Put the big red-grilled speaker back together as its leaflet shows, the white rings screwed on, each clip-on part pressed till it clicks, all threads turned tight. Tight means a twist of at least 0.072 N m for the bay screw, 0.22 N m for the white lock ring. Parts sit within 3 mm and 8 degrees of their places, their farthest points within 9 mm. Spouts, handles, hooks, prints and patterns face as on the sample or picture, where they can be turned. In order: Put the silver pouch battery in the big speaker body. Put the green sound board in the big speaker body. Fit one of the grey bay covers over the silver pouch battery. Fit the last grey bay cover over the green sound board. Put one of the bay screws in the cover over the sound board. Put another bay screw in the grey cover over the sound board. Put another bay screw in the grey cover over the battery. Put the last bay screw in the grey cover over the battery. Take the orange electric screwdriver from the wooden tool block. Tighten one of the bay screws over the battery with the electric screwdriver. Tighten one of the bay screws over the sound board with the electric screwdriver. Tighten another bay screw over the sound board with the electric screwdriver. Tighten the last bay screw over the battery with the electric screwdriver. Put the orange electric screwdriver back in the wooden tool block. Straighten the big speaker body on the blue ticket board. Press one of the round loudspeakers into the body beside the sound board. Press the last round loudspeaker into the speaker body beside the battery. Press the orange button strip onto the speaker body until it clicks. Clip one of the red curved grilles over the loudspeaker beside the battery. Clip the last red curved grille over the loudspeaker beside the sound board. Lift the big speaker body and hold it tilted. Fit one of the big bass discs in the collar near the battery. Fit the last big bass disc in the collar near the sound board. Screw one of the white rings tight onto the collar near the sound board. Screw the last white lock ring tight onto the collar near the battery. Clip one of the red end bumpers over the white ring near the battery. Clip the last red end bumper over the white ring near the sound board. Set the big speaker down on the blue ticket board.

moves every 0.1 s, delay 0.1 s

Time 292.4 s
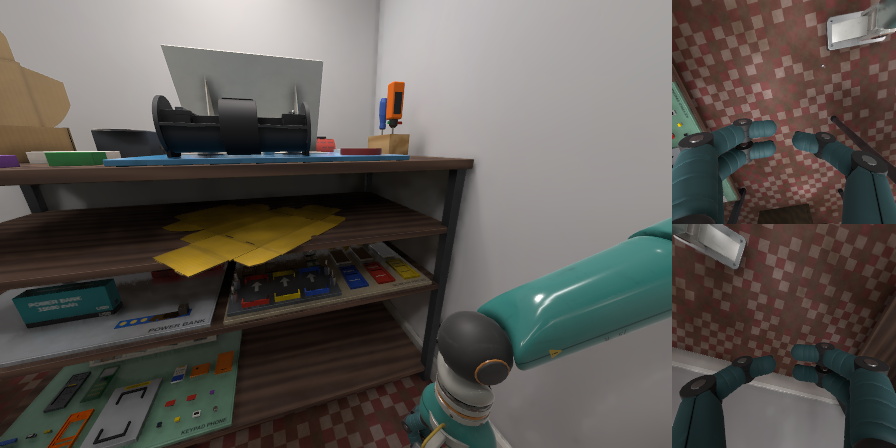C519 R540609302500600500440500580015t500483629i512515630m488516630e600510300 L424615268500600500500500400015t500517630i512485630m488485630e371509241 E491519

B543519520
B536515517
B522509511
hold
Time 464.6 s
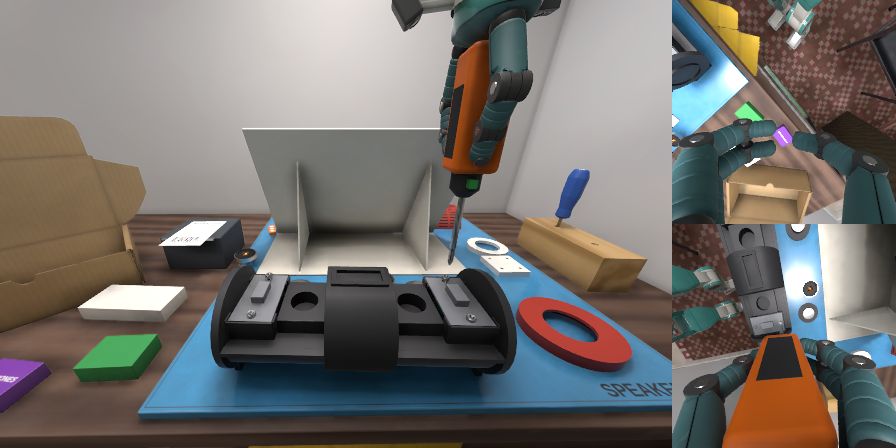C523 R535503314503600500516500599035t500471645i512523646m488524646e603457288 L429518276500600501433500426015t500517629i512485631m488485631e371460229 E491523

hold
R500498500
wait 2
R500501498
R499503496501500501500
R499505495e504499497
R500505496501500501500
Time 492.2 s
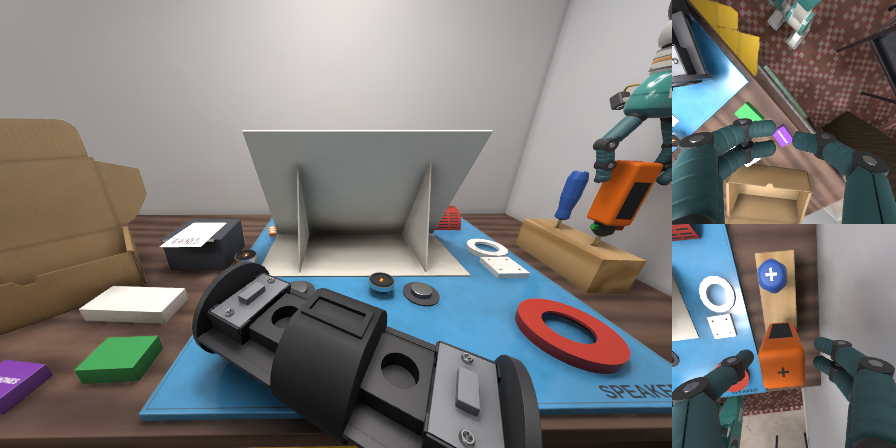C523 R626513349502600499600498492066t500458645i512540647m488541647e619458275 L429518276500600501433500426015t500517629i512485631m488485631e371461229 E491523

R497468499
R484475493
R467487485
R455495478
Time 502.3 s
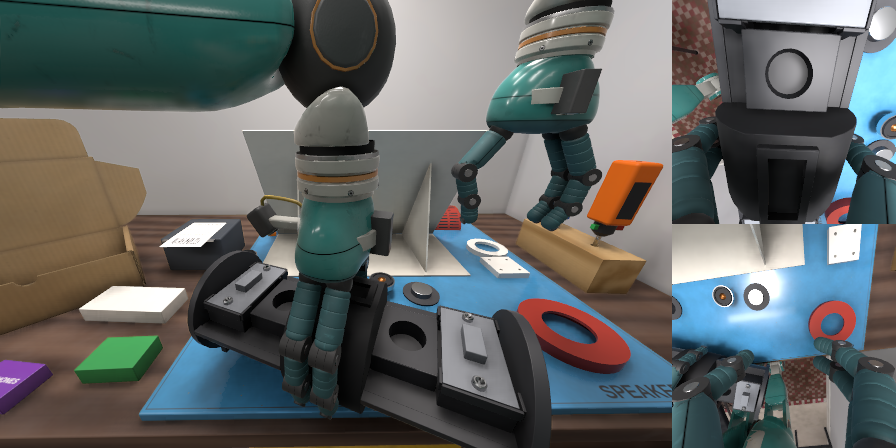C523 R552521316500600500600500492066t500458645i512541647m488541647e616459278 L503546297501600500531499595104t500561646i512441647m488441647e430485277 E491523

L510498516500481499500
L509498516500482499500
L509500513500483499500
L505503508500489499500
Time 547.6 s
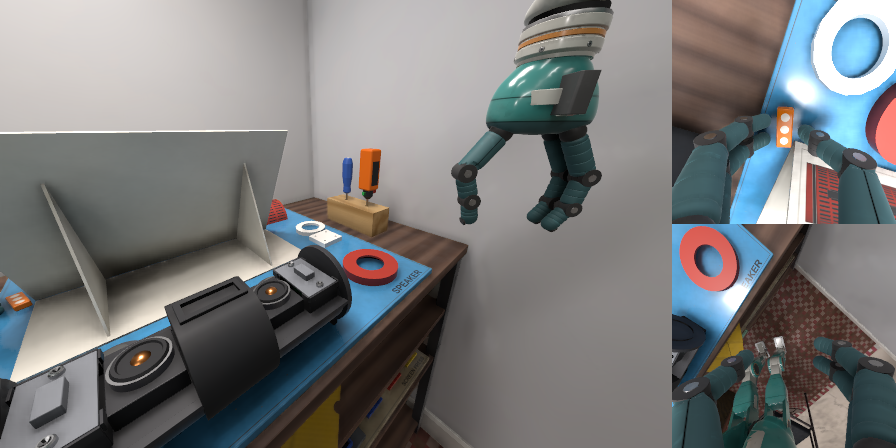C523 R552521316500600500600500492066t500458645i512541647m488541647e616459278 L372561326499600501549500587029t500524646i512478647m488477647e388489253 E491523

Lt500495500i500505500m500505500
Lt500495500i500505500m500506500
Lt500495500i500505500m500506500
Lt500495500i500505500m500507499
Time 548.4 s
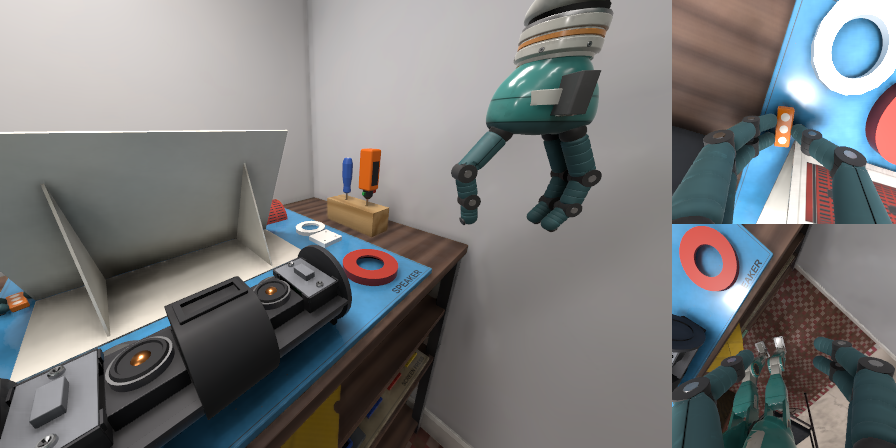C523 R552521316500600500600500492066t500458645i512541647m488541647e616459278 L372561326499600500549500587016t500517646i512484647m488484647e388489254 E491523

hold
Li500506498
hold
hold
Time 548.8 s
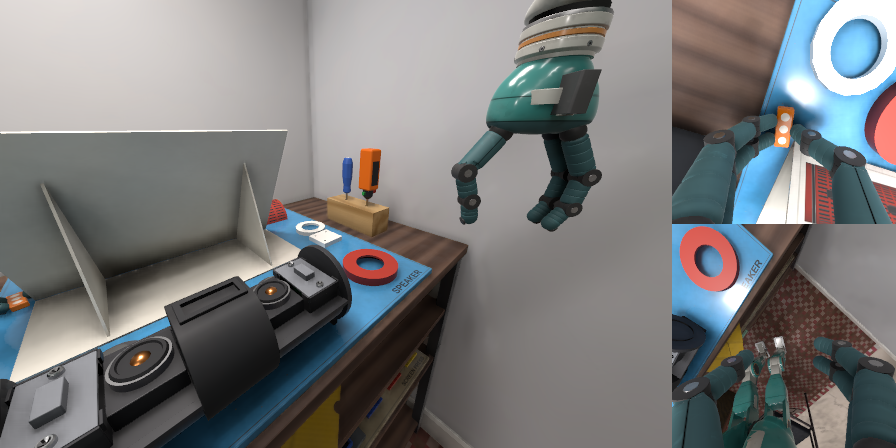C523 R552521316500600500600500492066t500458645i512541647m488541647e616459278 L372560326500600501549500587014t500515646i512485647m488483647e388489253 E491523

L500496500
L500490500
L500485500
L500482498500501500500
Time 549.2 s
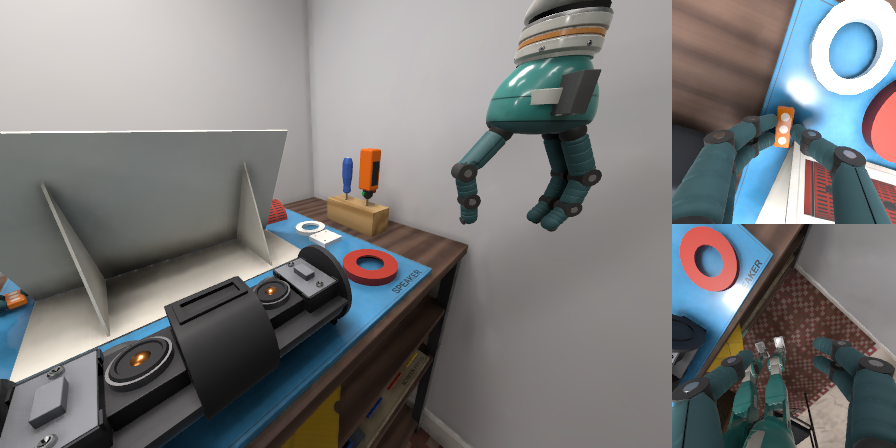C523 R552521316500600500600500492066t500458645i512541647m488541647e616459278 L372558326499600501549500587014t500515646i512485647m488483647e387487253 E491523

L497477491500504500500
L494472483500507500500
L490470474500511500500
L491469468499514500500
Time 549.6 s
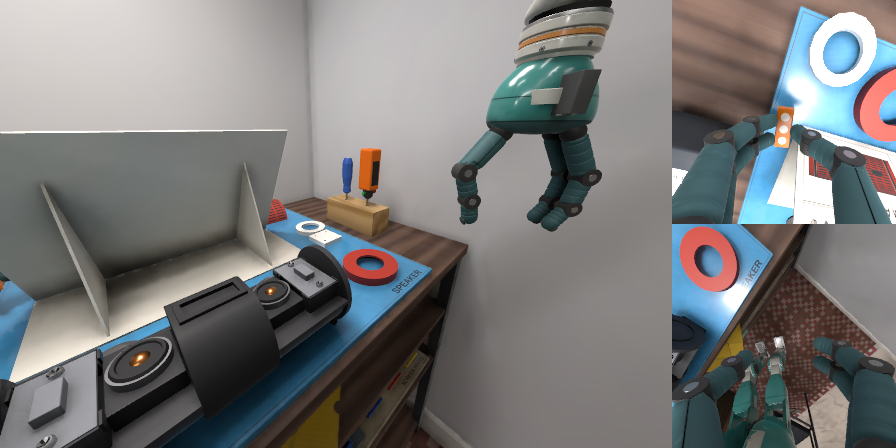C523 R552521316500600500600500492066t500458645i512541647m488541647e616459278 L371547321499600501555499583014t500515646i512485647m488483647e379481244 E491523

L500472462499515500500
L511478458500515500500e477479457
L523485455500513500500
L532490455499511499500
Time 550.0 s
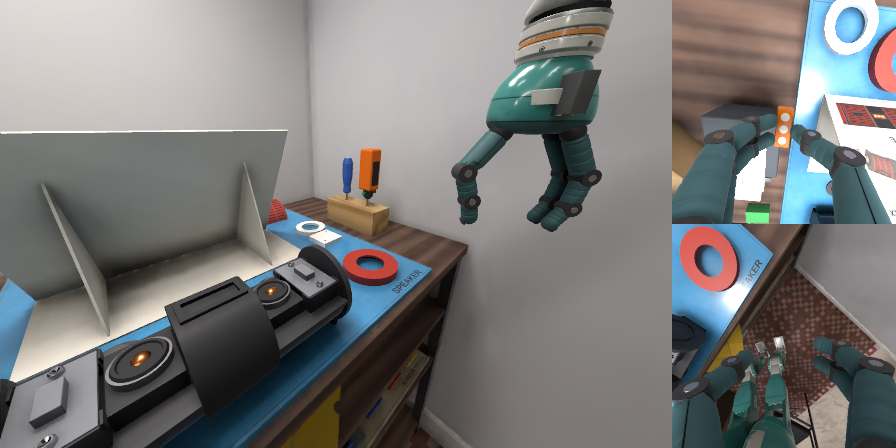C523 R552521316500600500600500492066t500458645i512541647m488541647e616459278 L372535304499600501572500569014t500515646i512485647m488483647e369472226 E491523

L536494456499510499500
L537495456499510499500
L537494457499510499500
L538494457499510499500
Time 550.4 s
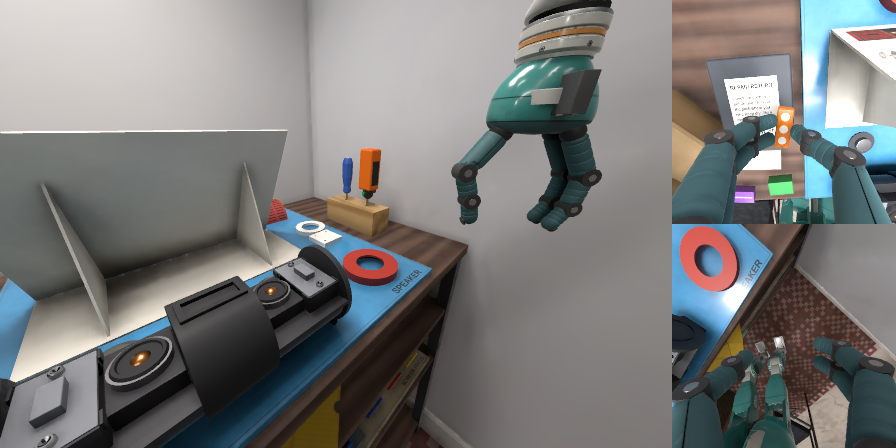C523 R552521316500600500600500492066t500458645i512541647m488541647e616459278 L387532284499600501582500557014t500515646i512485647m488483647e366464211 E491523

L540494459500511499500
L542493464500513499500
L547491474499517499500
L552489483499521499500
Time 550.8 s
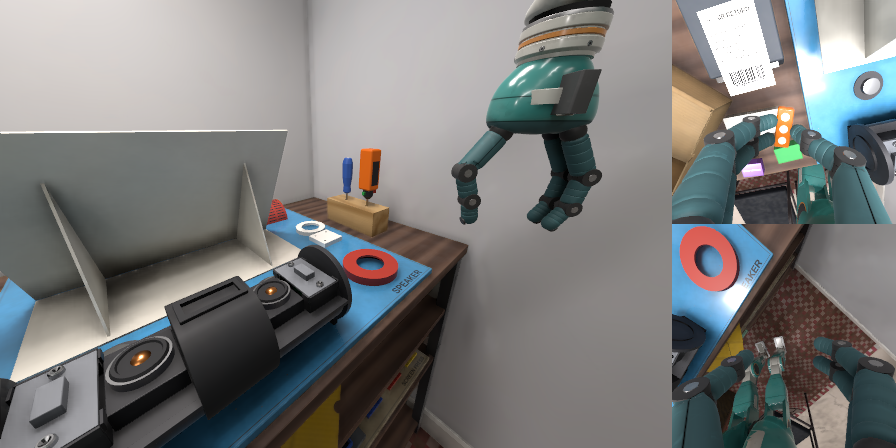C523 R552521316500600500600500492066t500458645i512541647m488541647e616459278 L405529267499600501592500540014t500515646i512485647m488483647e366458205 E491523

L554488490500523499500e502514530
L554488495500524499500
L553490505500525499500
L551493515500525499500
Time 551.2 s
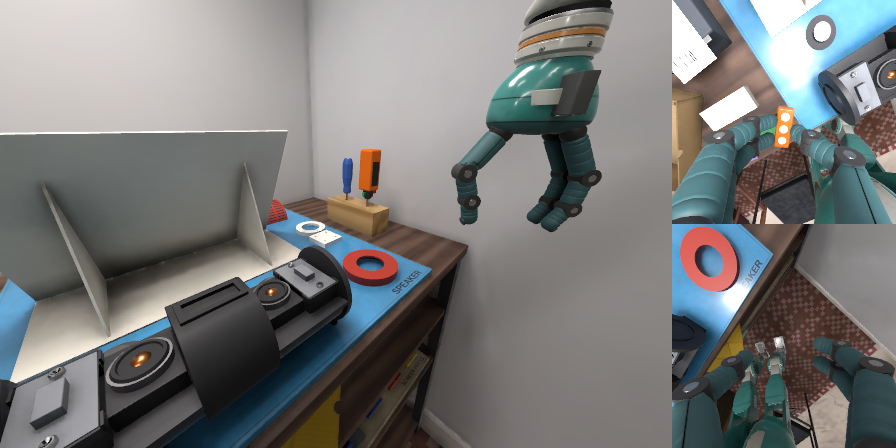C523 R552522316500600500600500492066t500458645i512541647m488541647e616459278 L429524264500600501600500505014t500515646i512485647m488483647e368467223 E491523

L547495527500524499500
L544498535500524499500
L542499538501523500500
L541498539501523500500
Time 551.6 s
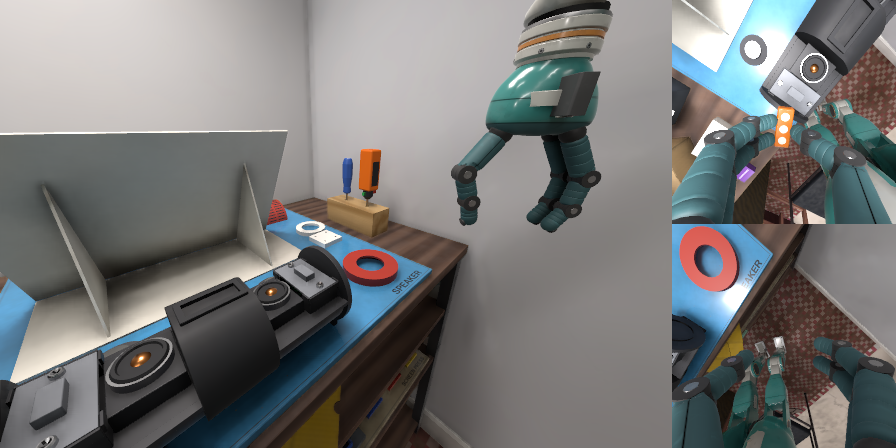C523 R552522316500600500600500492066t500458645i512541647m488541647e616459278 L450522276501600501595499468014t500515646i512485647m488483647e383476250 E491523

L540498538501523499500
L538501536501522499500
L529509528501517500500
L519516518501511500500
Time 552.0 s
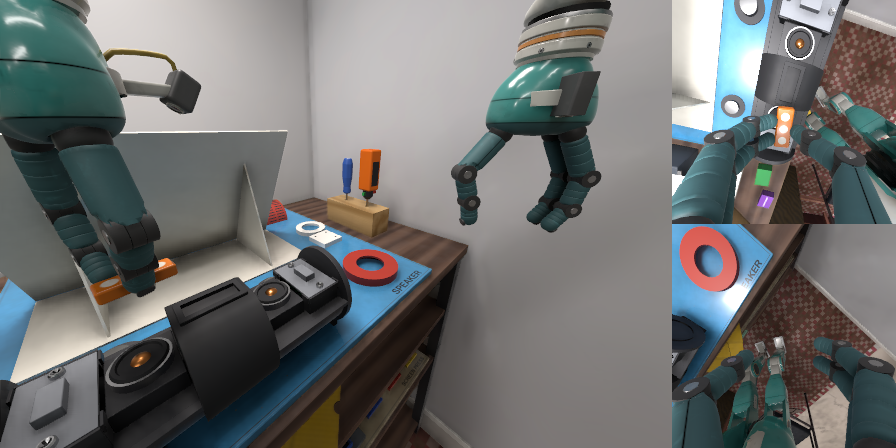C523 R552522316500600500600500492066t500458645i512541647m488541647e616459278 L467523292502600501579499438014t500515646i512485647m488483647e399479265 E491523

L509516509501505499500
L502513503
L500508500
hold
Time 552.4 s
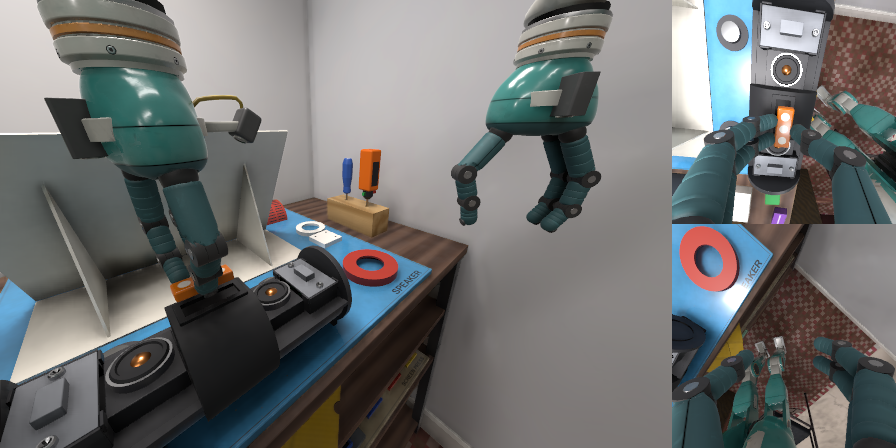C523 R552522316500600500600500492066t500458645i512541647m488541647e616459278 L471529296502600501574499433014t500515646i512485647m488483647e401482266 E491523

L500500500501500500500
hold
hold
L499501501498500502500
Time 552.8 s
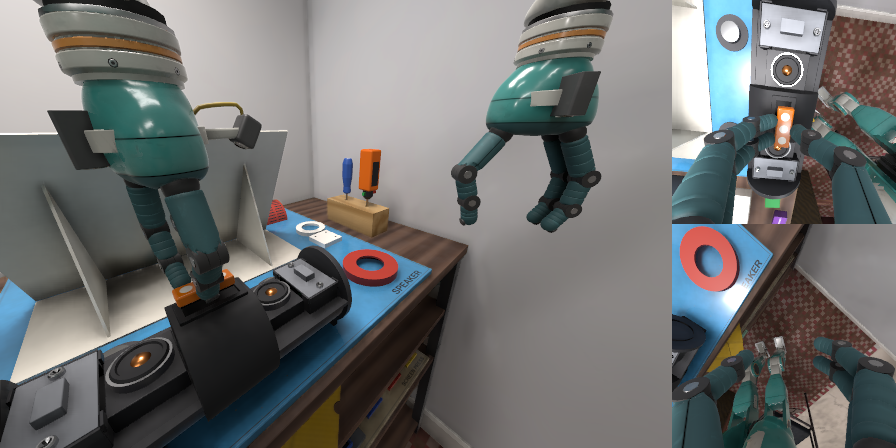C523 R552522316500600500600500492066t500458645i512541647m488541647e616459278 L471529296502600502574500433014t500515646i512485647m488483647e401482266 E491523

L499502503496500503500
L500504503497500503500
L500506502498500502500
L500505501499500501500
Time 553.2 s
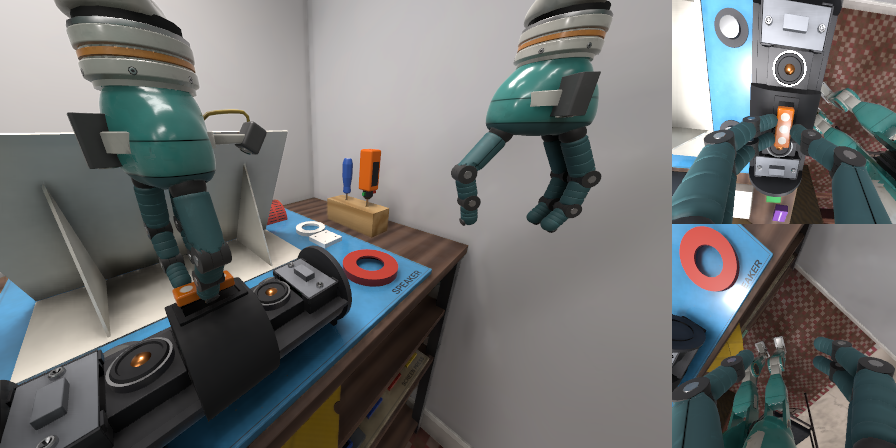C523 R552522316500600500600500492066t500458645i512541647m488541647e616459278 L470530296499600498574500433014t500515646i512485647m488483647e403482267 E491523

L501503501
L502501502
L502500502
hold
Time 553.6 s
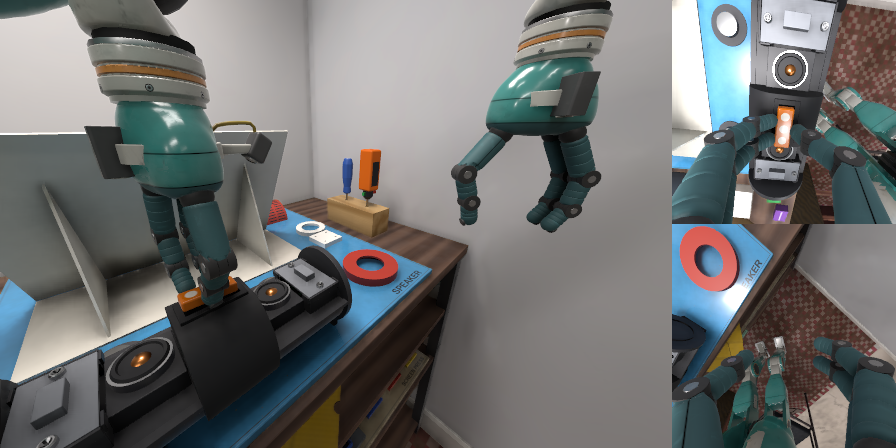C523 R552522316500600500600500492066t500458645i512541647m488541647e616459278 L471532297498600497574500433014t500515646i512485647m488483647e404482268 E491523

hold
Li500507497
hold
Lt500495498i500505498m500503499
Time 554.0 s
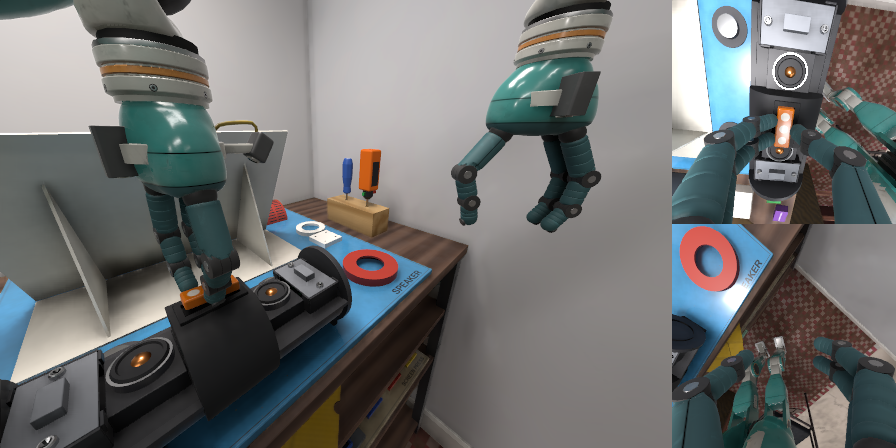C523 R552522316500600500600500492066t500458645i512541647m488541647e616459278 L471532297498600497574500433014t500515646i512485647m488483647e404482268 E491523

Lt500498500i500501500m500501500
Lt500501500i500499500m500499500
Lt500502500i500498500m500498500
Lt500503500i500496500m500496500
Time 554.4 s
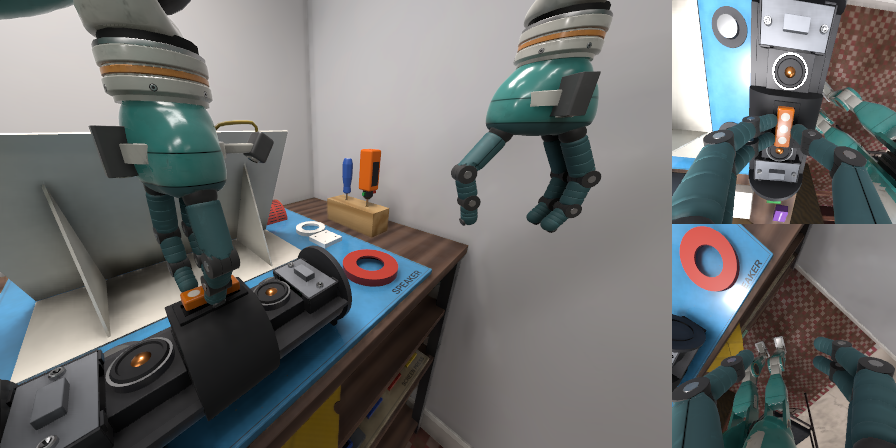C523 R552522316500600500600500492066t500458645i512541647m488541647e616459278 L471532297498600497574500433016t500517646i512484647m488482647e404482268 E491523

Lt500504500i500495500m500495500
Lt500504500m500498500
Li500498500
hold
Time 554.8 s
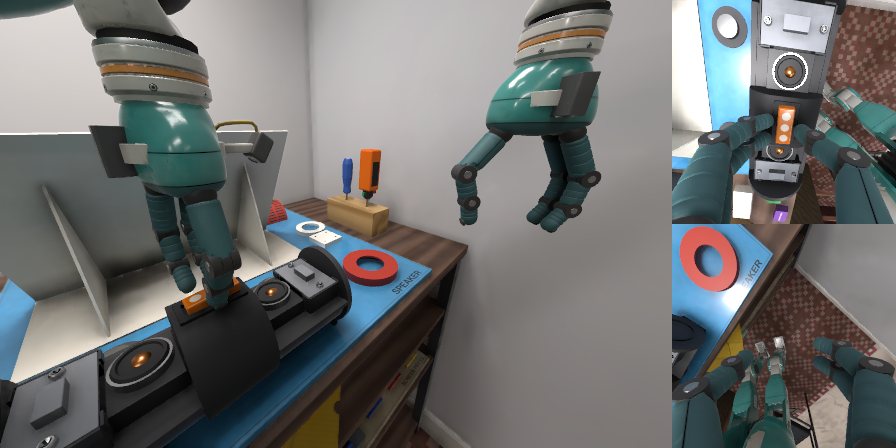C523 R552522316500600500600500492066t500458645i512541647m488541647e616459278 L471532297498600497574500433024t500520646i512480647m488478647e404482268 E491523

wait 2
L500496500m500501500
L500493500
L503491496502500498500
L505492492504500496500
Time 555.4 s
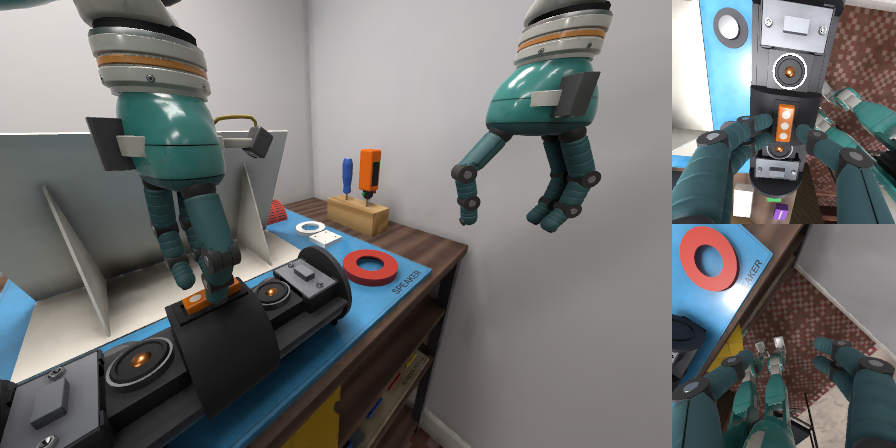C523 R552522316500600500600500492066t500458645i512541647m488541647e616459278 L471530297498600498574500433025t500522646i512479647m488479647e404481268 E491523

L506496491505500495500
L506501491504500495500
L504505494502500497500
L501505498501500499500
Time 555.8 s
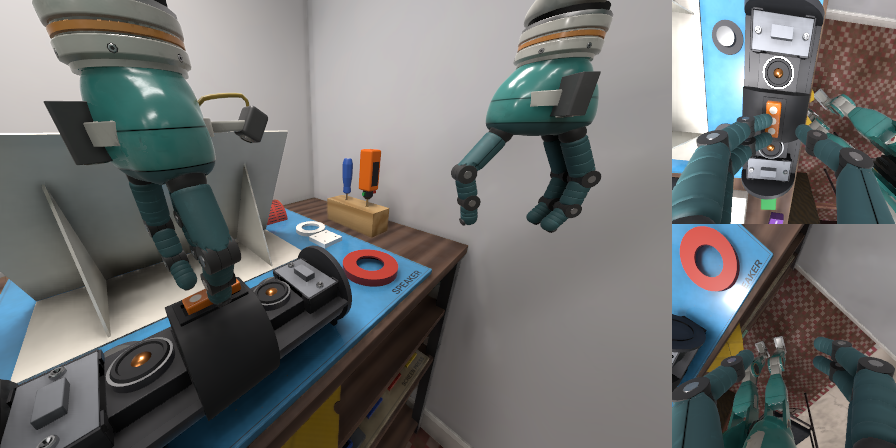C523 R552522316500600500600500492066t500458645i512541647m488541647e616459278 L474528294505600504574499433025t500522646i512479647m488480647e401483266 E491523

L500503500
hold
hold
hold
L500502500
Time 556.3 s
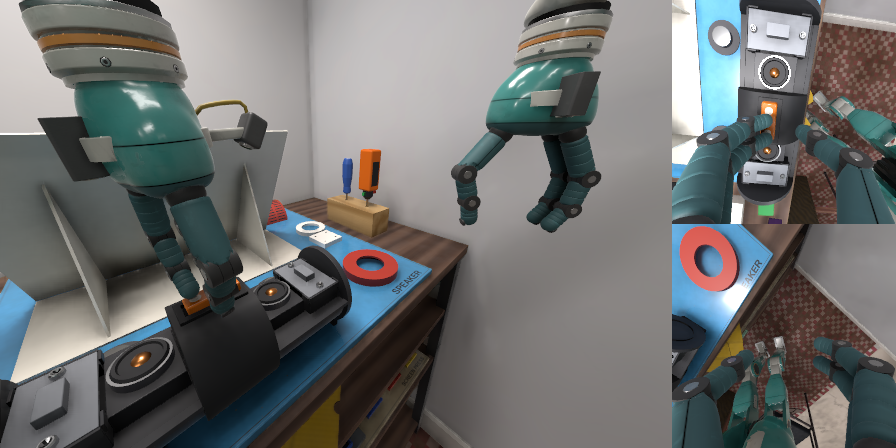C523 R552522316500600500600500492066t500458645i512541647m488541647e616459278 L474530293505600505574499433025t500522646i512479647m488480647e401484265 E491523

L500505500
L500506501
L501508500t500500499
L501508500
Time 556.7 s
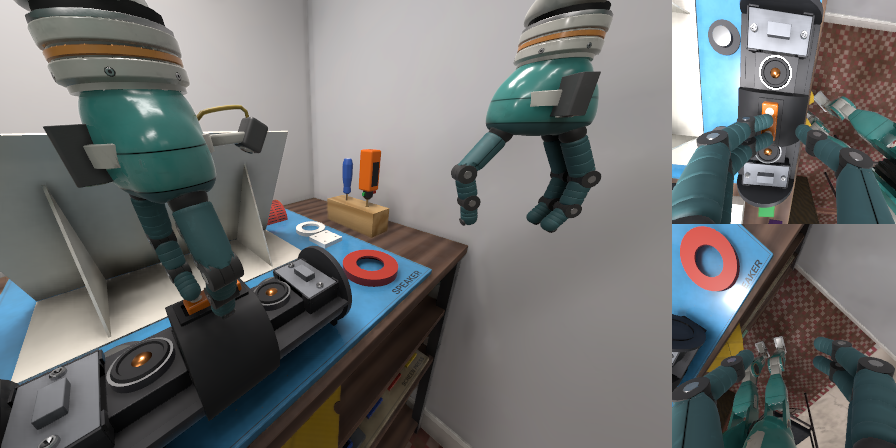C523 R552522316500600500600500492066t500458645i512541647m488541647e616459278 L474531294505600505574500433024t500522646i512481646m488481646e401484265 E491523

Lm500498501
L501508500
Lm500497501
L502508499i500498502
Li500497502m500496502
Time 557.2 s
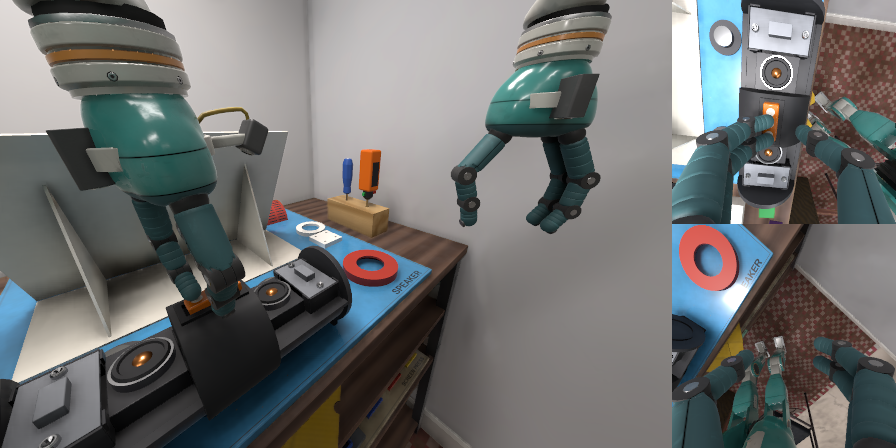C523 R552522316500600500600500492066t500458645i512541647m488541647e616459278 L474531294505600506574500433023t500522645i512481645m488481645e401484265 E491523

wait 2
L501509500
L501512500i500497503m500496503
L502514500m500495503
Li500496503
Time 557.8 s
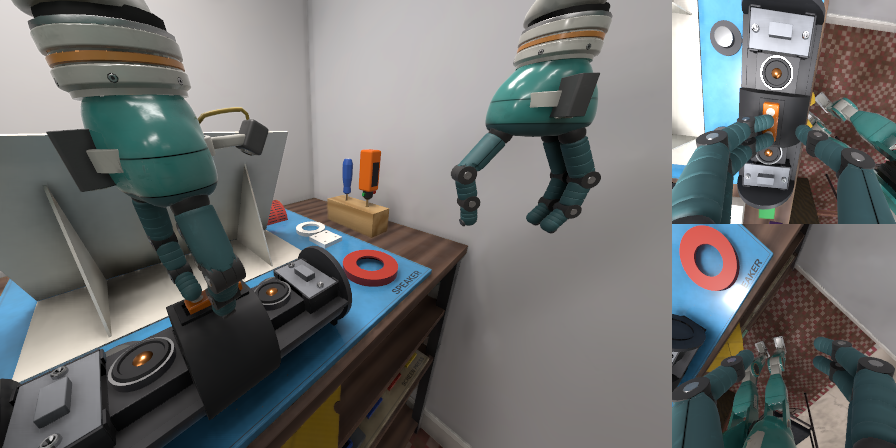C523 R552522316500600500600500492066t500458645i512541647m488541647e616459279 L474531294504600507574501433023t500522645i512481645m488482645e401484266 E491523

L502515499
Li500495504m500493504
Li500494504
Lm500492504
L502516500
Li500493504
Lm500491504
Li500492504
